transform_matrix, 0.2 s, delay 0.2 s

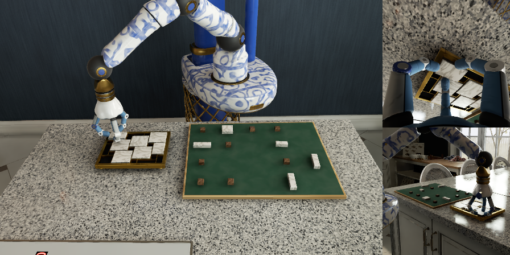R 237 -514 26, 1 0 -100, 38 92 0, 36, tips 0 -23 132, 25 12 133, -24 12 132. Base. Camera 1227 -547 694, -79 25 -56, 33 94 -5
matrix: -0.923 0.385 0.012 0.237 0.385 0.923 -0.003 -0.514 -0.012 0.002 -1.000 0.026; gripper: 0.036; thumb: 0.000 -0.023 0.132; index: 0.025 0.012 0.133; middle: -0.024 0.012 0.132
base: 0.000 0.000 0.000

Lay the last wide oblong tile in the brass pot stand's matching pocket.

matrix: -0.923 0.384 0.012 0.237 0.384 0.923 -0.004 -0.514 -0.012 0.001 -1.000 0.026; gripper: 0.047; thumb: 0.000 -0.032 0.133; index: 0.029 0.016 0.134; middle: -0.029 0.016 0.133
